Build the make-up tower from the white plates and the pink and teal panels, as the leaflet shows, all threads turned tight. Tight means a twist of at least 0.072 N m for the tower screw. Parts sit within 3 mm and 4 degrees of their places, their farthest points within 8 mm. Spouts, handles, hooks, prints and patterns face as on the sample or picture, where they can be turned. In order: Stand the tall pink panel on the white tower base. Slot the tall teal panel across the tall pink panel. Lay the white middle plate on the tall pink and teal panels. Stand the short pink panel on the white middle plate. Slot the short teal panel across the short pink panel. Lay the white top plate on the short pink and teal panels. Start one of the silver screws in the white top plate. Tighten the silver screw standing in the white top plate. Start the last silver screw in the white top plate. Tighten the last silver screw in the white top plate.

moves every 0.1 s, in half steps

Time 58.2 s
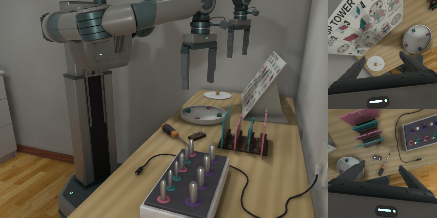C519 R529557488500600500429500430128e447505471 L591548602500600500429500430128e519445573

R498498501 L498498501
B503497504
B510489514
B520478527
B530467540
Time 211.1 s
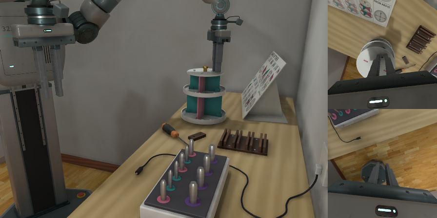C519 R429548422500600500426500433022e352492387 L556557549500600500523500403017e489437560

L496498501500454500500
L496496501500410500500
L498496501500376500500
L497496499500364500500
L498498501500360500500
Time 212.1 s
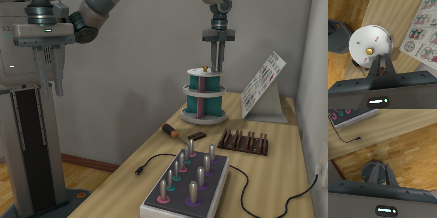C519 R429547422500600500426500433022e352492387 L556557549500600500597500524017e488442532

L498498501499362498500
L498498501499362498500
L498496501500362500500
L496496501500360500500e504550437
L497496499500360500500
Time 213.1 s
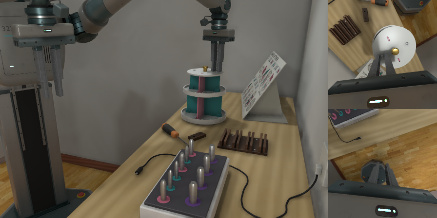C519 R429548422500600500426500433022e352492387 L556557549500600500431500572017e488461506

L498496501500360500500
L498496501500360500500e506550470
L496498501500360500500
L496498501500360500500
L496498501500362500500
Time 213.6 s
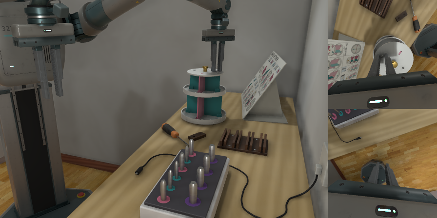C519 R429547422500600500426500433022e352492387 L556557549500600500406500466017e489471500

L498498501500362500500e506542483
L498498501498362501500
L498498501498368501500
L496498500498406501500
hold
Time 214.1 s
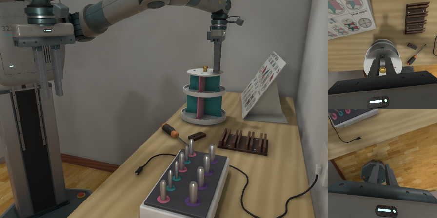C519 R429548422500600500426500433022e352492387 L556557549500600500475500403017e490479497

hold
L496496501500498500483
hold
hold
hold
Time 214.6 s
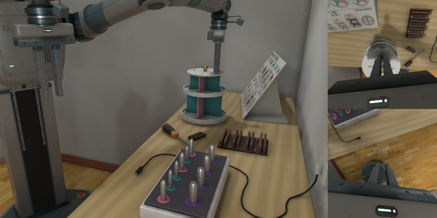C519 R429548422500600500426500433022e352492387 L556557549500600500481500402007e490479496

L498496501500508500500
L498496501500546500500
L496496501500590500500e497478508
L496496501500624500500
L496498501499636498500
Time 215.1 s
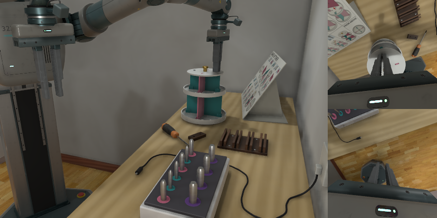C519 R429548422500600500426500433022e352492387 L556557549500600500434500425007e490476498

L498498501499640498500e495464515
L498498501501640497500
L498498501502640499500e495458521
L498498501500640500500
L498498501500640500500
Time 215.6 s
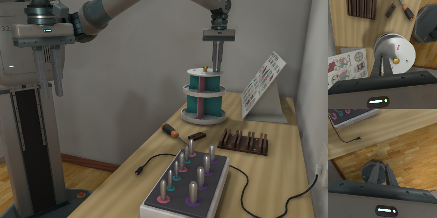C519 R428548422500600500426500433022e352492387 L556557549500600500402500519007e489467502

L496498501499640498500
L496498501499638498500
L498498501500638500500e497454537
L498498501500640500500
L498498501500640500500
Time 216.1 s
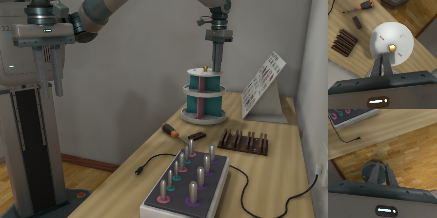C519 R428548422500600500426500433022e352492387 L556557549500600500468500595007e488457510

L498498501500640500500
L497498499500640500500
L497498499498640501500
L497498499498640501500
L496498501498638501500e503460571
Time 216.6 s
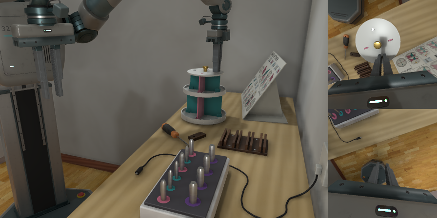C519 R429548422500600500426500433022e352492387 L556557549500600501566500575007e488447521

L496498501500638500500
L496498500498638501500
L497498499498640501500
L497498499498640501500
L497498499498640501500
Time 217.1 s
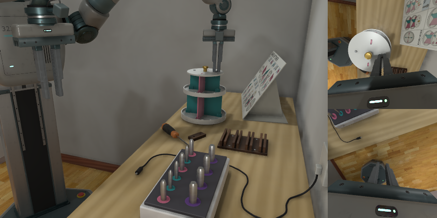C519 R429547422500600500426500433022e352492387 L556557549500600501598500480007e488439538

L497498499498638501500
L496498500498638501500
L496498500498638501500
L496498500498632501500
L497498499498592501500
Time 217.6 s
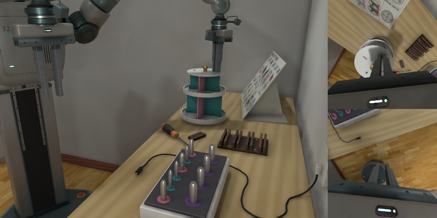C519 R429547422500600500426500433022e352492387 L556557549500600501535501406007e489437556

L497498499500548500500
hold
hold
hold
L496498500499500498510
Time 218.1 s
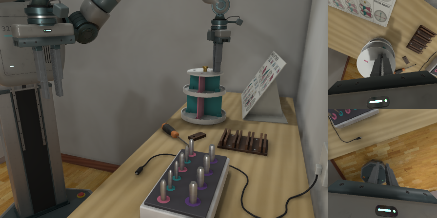C519 R429548422500600500426500433022e352492387 L556557549500600501523501403007e489437559

hold
hold
hold
L498498501500492500500
L498498501500452500500
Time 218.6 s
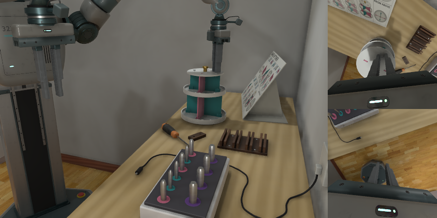C519 R429547422500600500426500433022e352492387 L556557549500600500525500403017e489437559

L498498501500408500500
L498496501500376500500
L498496501500364500500
L496496501500362500500
L496496501500360500500
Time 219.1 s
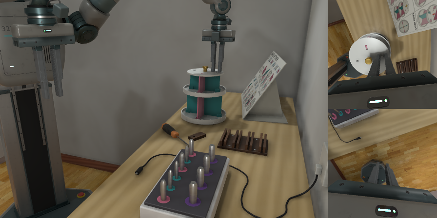C519 R429548422500600500426500433022e352492387 L556557549500600500593500462017e488438545

L496496501500360500500
L498498501500360500500
L498498501500362500500
L498498501500362500500
L498496501500362500500
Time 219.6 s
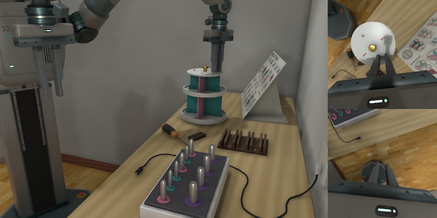C519 R429548422500600500426500433022e352492387 L556557549499600500579501561017e488443528

L498496501502362499500
L498496501502362499500
L496498501502362499500
L496498500499360498500
L496498501500360500500e504552447
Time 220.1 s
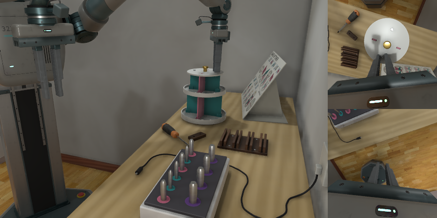C519 R429548422500600500426500433022e352492387 L556557549500600500486500599017e488454513

L498498501500360500500
L498498501500362500500
L497498499500362500500
L496498500500362500500e504550464
L496496501500360500500
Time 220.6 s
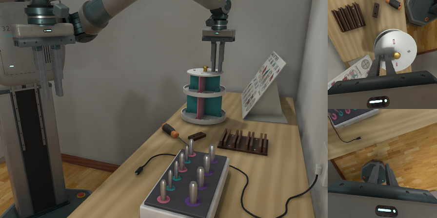C519 R429548422500600500426500433022e352492387 L556557549500600500408500538017e489464504

L496496501500360500500
L496496501500360500500
L498498501500360500500e504546477
L498498501500360500500
L498498501500368500500
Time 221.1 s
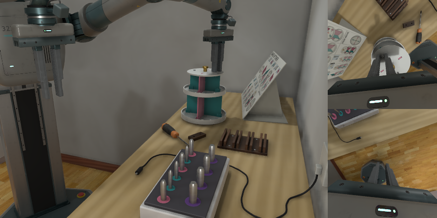C519 R429548422500600500426500433022e352492387 L556557549500600500421500439017e490474499

L496498501500408500500
L496498501500452500500
hold
L496496501500498500483
hold
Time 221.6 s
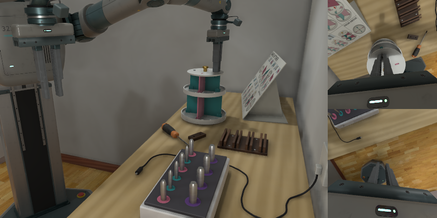C519 R429547422500600500426500433022e352492387 L556557549500600500443500418007e490477497

hold
hold
L498498501500508500500
L498498501500546500500e498486505
L498498501499590498500
L498498501499624498500
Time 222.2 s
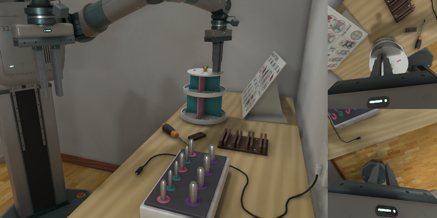C519 R428548422500600500426500433022e352492387 L556557549500600500420500440007e490475498

L498498501500636500500
L498498501500640500500e497462520
L498498501500640500500
L496498500500640500500
L496498500500640500500
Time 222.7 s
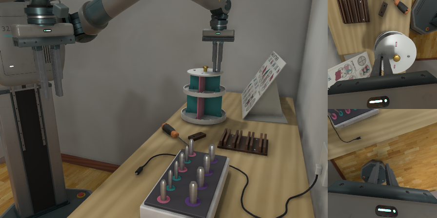C519 R428548422500600500426500433022e352492387 L556557549500600500408500539007e489466502

L496498500500640500500e497454533
L498498501500640500500
L496498501498638501500
L496498501498638501500
L496498501498640501500
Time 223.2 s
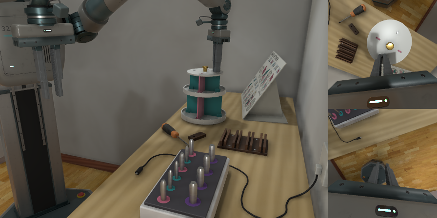C519 R428548422500600500426500433022e352492387 L556557549500600500477500597007e488456511

L497498499500640500500e501454553
L497498499500640500500
L497498499500638500500
L498498501498640501500
L498498501498640501500
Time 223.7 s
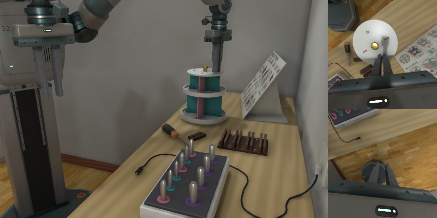C519 R428548422500600500426500433022e352492387 L556557549500600501580500560007e488446523

L498498501498640501500
L497498499498638501500
L496498500498638501500
L496498500498638501500
L496498500498640501500
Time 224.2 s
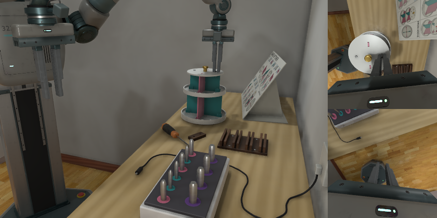C519 R429548422500600500426500433022e352492387 L556557549500600501596500471007e488439540

L496498500498640501500
L497498499498640501500
L497498499500630500500
L497498499500592500500
hold
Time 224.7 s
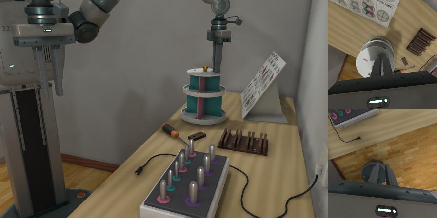C519 R429547422500600500426500433022e352492387 L556557549500600501526501403007e489437556

hold
hold
hold
L498498501498500501510
hold
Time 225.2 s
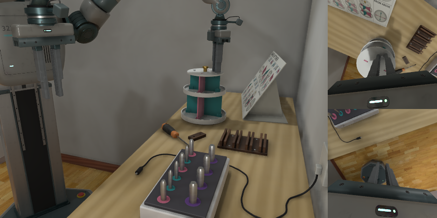C519 R429548422500600500426500433022e352492387 L556557549500600501523501403017e489437558

hold
hold
L496496500499492498500
L496496500499454498500
L496496501500408500500
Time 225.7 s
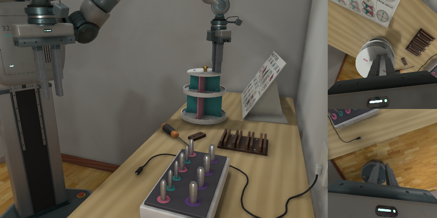C519 R429547422500600500426500433022e352492387 L556557549500600500537499407017e489437557

L496498501500376500500
L498498501503364501500
L498498501502362499500
L498496501500360500500
L496498501500360500500
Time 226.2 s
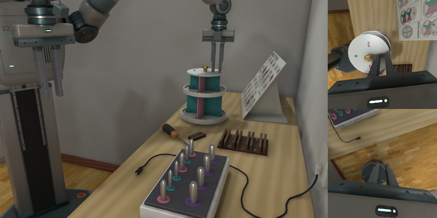C519 R429548422500600500426500433022e352492387 L556557549500600500598500483017e488439540

L496496501500362500500
L498498501500362500500
L497496499500362500500
L498498501500362500500
L498496501502362499500
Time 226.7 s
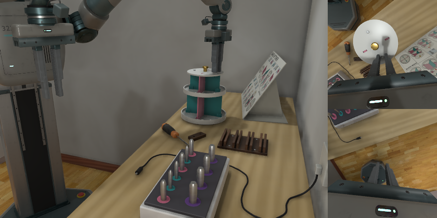C519 R429548422500600500426500433022e352492387 L556557549500600500565500576017e488446523

L498498501502360499500
L498498501502360499500
L496498501499360498500
L496496501499362498500
L496496501500362500500e503550456
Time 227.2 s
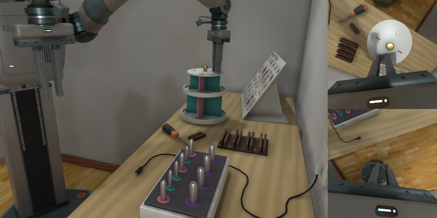C519 R429548422500600500426500433022e352492387 L556557549500600500466500594017e488457510

L498496501500362500500
L498498501500360500500
L498498501500360500500
L496498501500360500500e506550470
L496498501500362500500
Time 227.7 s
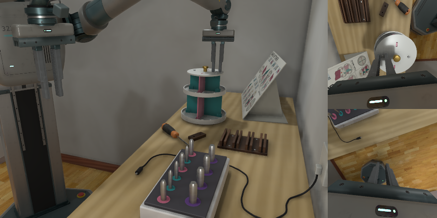C519 R429548422500600500426500433022e352492387 L556557549500600500402500518017e489467502

L496498501500362500500
L496498501500360500500
L498498501500360500500e506544483
L497498499500368500500
L497496499498408501500
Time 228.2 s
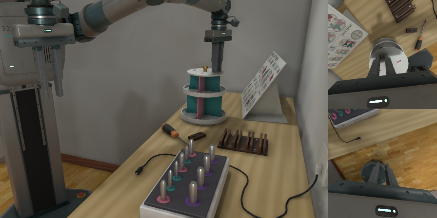C519 R429548422500600500426500433022e352492387 L556557549500600501433500425017e490476498

L496496501500452500500
L496496501
L496498501500498500483
hold
hold
hold
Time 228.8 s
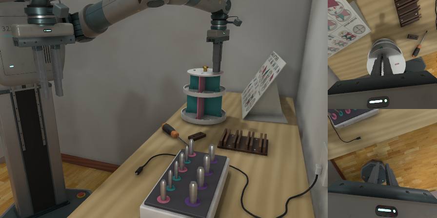C519 R429547422500600500426500433022e352492387 L556557549500600500443500418007e490478497

L498498501500508500500
L498498501500546500500
L498498501500590500500
L498498501500624500500e497466514
L498498501500636500500
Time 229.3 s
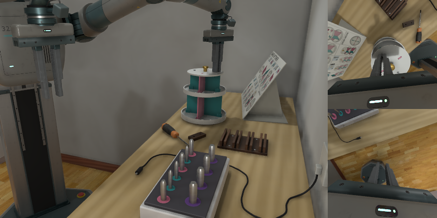C519 R428548422500600500426500433022e352492387 L556557549500600500414500449007e490475498

L496498501500640500500
L496498501500640500500
L496498501500640500500e497458525
L498498501500640500500
L498498501498638501500
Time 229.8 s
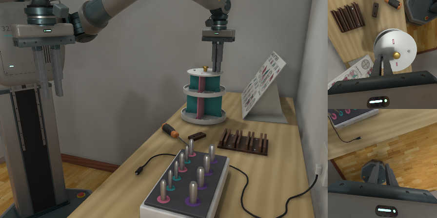C519 R428548422500600500426500433022e352492387 L556557549500600501418500558007e489465503

L498498501498638501500
L497498499500640500500e500456539
L497498499500640500500
L496498500500640500500
L496498501500640500500
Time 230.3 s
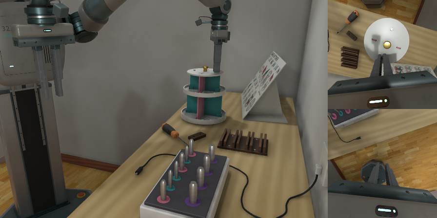C519 R428548422500600500426500433022e352492387 L556557549500600501509499600007e488455512

L496498501498640501500
L496498501498638501500e502456563
L497498499498638501500
L497498499498638501500
L497498499498640501500
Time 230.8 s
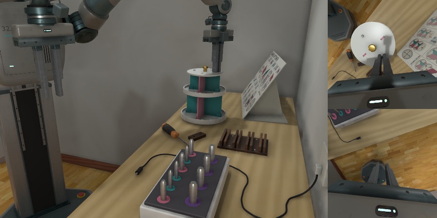C519 R428547422500600500426500433022e352492387 L556557549500600501591500542007e488445525

L497498499498640501500
L497498499498640501500
L496498501498640501500
L496498501500638500500
L496498501500638500500
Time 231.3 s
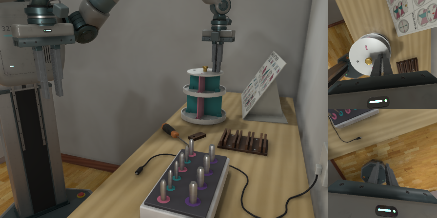C519 R429548422500600500426500433022e352492387 L556557549500600500587500451007e488438542

L497500499500638500500
L497500499498632501500
L497498499498592501500
L497498499498548501500
hold
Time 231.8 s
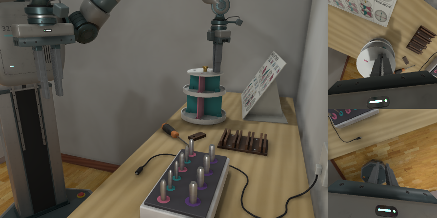C519 R429547422500600500426500433022e352492387 L556557549500600500523500403007e489437556

hold
hold
L496498501500498500510
hold
hold
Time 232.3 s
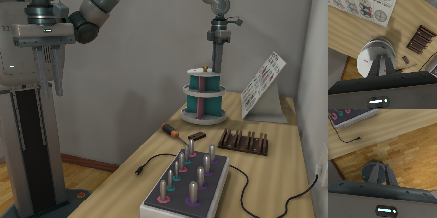C519 R429548422500600500426500433022e352492387 L556557549500600501523501403017e489437556

L497498499
L497498499499492498500
L498498501499454498500
L496498501500410500500
L496496501500376500500
L497496499500364500500
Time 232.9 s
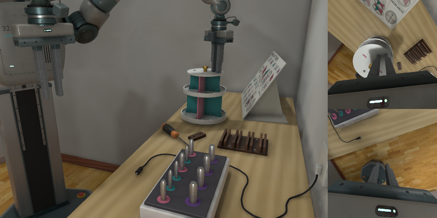C519 R429547422500600500426500433022e352492387 L556558549500600500561500421017e489437549

L497496499500362500500
L496498501500362500500
L498496501500362500500
L498496501500360500500
L498496501500360500500
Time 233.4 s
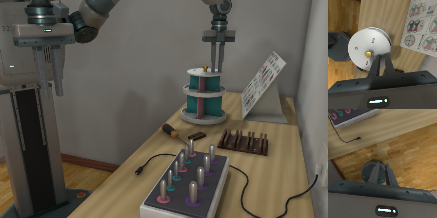C519 R429547422500600500426500433022e352492387 L556557549500600500599500514017e488442532

L498498501500360500500
L496498501502362499500
L496498501502362499500
L496496501502362499500
L498496501499362498500
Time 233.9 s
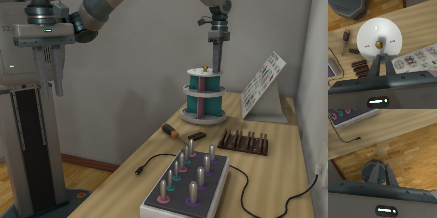C519 R429548422500600500426500433022e352492387 L556557549500600500538500593017e488451516

L498498501499362498500
L498498501500360500500
L496498501500360500500e505554456
L498498501500360500500
L496498501500362500500
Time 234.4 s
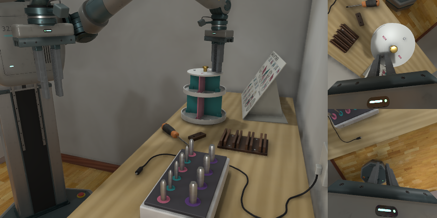C519 R429548422500600500426500433022e352492387 L556558549500600500439500579017e489462506

L496496501500362500500
L498496501500362500500e504548471
L498498501500360500500
L498498501500360500500
L496498501500360500500e505544479
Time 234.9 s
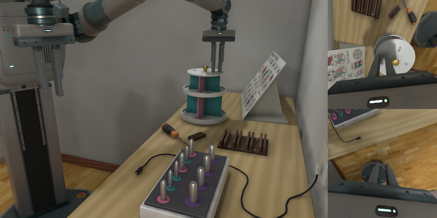C519 R429547422500600500426500433022e352492387 L556558549500600500401500487017e490472500

L496498500500360500500
L496498501500360500500
L496498501500360500500
L498496501498368501500e505534490
L497496499498408501500
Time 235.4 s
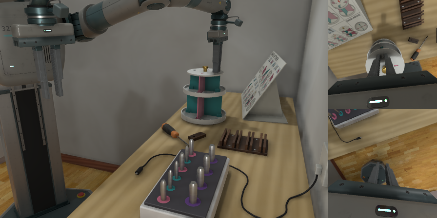C519 R429548422500600500426500433022e352492387 L556558549500600500461500408017e490480496

L498496501500452500500
hold
L496498501500498500483
hold
hold
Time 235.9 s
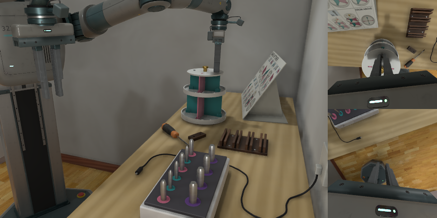C519 R429548422500600500426500433022e352492387 L556557549500600500482500402007e491481496

hold
L498498501500508500500
L498498501500544500500
L498498501499584498500
L498498501499616498500e497472510
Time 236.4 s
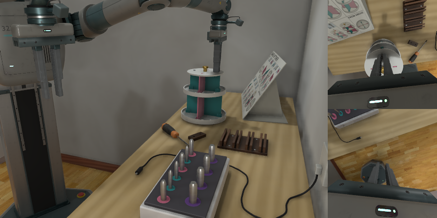C519 R428548422500600500426500433022e352492387 L556557549500600500453500412007e491480496

L496498501500628500500
L496498501500630500500
L498498501500630500500
L498498501500630500500e496464517
L498498501500630500500
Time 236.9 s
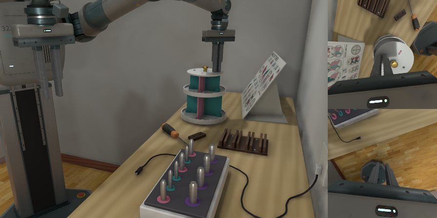C519 R428548422500600500426500433022e352492387 L556557549500600500401500489007e490473499

L498498501500630500500
L496498501500630500500
L496498501500632500500e497460527
L496498501500632500500
L498498501500630500500
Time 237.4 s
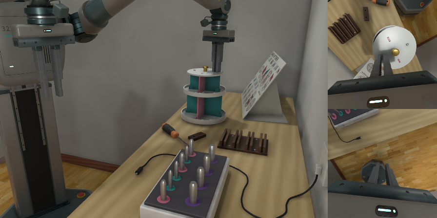C519 R428548422500600500426500433022e352492387 L556557549500600501436500577007e489463505

L498498501500630500500
L498498501500630500500
L498498501498630501500e502456544
L497498499498630501500
L497498499498630501500
